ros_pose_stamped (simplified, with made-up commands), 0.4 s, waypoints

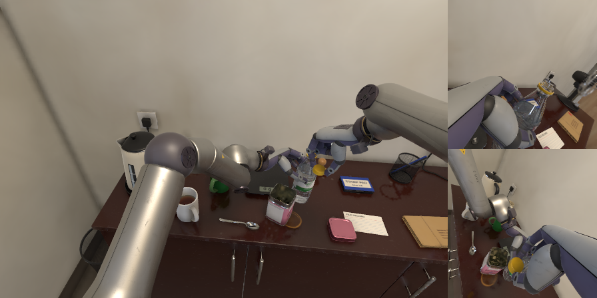R 599 -43 281, 1 1 -100, 61 79 1, 5, tips 16 30 137, 24 71 138, 5 32 79, -11 28 70. L 693 -14 163, -4 -89 -46, -100 5 -1, 51, tips 16 -17 137, 25 -84 138, 6 -85 138, -15 -82 133. Camera 50 30 726, 73 28 -62, 35 -94 0
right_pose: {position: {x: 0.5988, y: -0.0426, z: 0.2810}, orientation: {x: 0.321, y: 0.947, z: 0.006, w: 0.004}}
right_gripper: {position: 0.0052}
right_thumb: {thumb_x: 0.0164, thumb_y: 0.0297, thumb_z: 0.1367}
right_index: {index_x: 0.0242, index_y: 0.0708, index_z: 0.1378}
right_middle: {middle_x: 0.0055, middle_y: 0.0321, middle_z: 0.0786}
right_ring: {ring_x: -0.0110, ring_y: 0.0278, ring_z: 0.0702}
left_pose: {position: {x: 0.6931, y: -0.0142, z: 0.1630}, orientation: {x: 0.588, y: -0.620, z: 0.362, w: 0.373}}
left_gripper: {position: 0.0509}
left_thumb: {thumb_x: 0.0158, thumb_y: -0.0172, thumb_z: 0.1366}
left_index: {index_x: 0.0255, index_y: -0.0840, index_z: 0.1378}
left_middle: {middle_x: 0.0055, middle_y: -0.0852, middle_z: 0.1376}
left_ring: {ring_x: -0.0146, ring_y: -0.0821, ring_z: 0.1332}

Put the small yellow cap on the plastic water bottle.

right_pose: {position: {x: 0.6548, y: -0.0602, z: 0.2529}, orientation: {x: 0.326, y: 0.946, z: 0.004, w: 0.004}}
right_gripper: {position: 0.0000}
right_thumb: {thumb_x: 0.0191, thumb_y: 0.0428, thumb_z: 0.1337}
right_index: {index_x: 0.0232, index_y: 0.0568, index_z: 0.1328}
right_middle: {middle_x: 0.0055, middle_y: 0.0324, middle_z: 0.0781}
right_ring: {ring_x: -0.0109, ring_y: 0.0280, ring_z: 0.0698}
left_pose: {position: {x: 0.6603, y: -0.0528, z: 0.1320}, orientation: {x: 0.530, y: -0.669, z: 0.329, w: 0.403}}
left_gripper: {position: 0.0362}
left_thumb: {thumb_x: 0.0188, thumb_y: -0.0448, thumb_z: 0.1308}
left_index: {index_x: 0.0247, index_y: -0.0689, index_z: 0.1350}
left_middle: {middle_x: 0.0055, middle_y: -0.0760, middle_z: 0.1355}
left_ring: {ring_x: -0.0147, ring_y: -0.0786, ring_z: 0.1325}
